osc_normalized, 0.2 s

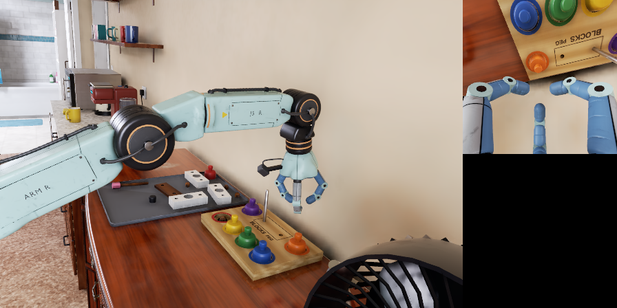R 707 132 1110, 17 5 -98, 53 84 13, 34, tips 0 -25 133, 22 12 132, -22 12 132. Base. Camera 295 -568 1480, 29 91 -30, 96 -29 6

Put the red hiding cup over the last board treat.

[0.000, 0.000, 0.000, 0.000, 0.000, 0.000, 0.52, 0.000, 0.000, 0.000, 0.000, 0.000, 0.000, 0.000, 0.000, 0.000, -0.001, 0.014, 0.000]
